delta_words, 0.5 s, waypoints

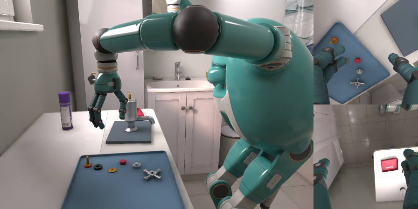R 82 45 1286, 0 100 0, 9 0 -100, 126, tips 0 -75 146, 12 74 147, -12 74 147. L -145 254 723, -1 100 0, 62 0 79, 76, tips 0 50 146, 12 -44 147, -12 -43 147. Base. Camera 374, 0 28 96, 100 0 0

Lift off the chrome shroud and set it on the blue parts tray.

R right 0 L right 27 up 61 away 112 cw 16 close 10t500491500i500505500m500502500
